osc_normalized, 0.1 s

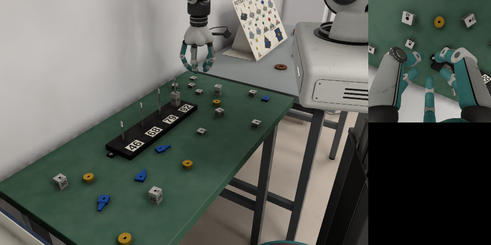R 447 -333 142, 0 1 -100, 67 75 0, 41, tips 0 -29 147, 27 -9 146, 17 23 146, -17 23 147, -27 -9 146. Base. Camera 240 763 599, 20 -83 -53, -97 -22 -2

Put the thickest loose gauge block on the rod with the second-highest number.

[-0.099, -0.105, -0.080, -0.001, 0.001, -0.010, 0.48, 0.000, 0.000, 0.000, 0.000, 0.000, 0.000, 0.000, 0.000, 0.000, 0.000, 0.000, 0.000, 0.000, 0.000, 0.000, 0.000, 0.000, 0.000]
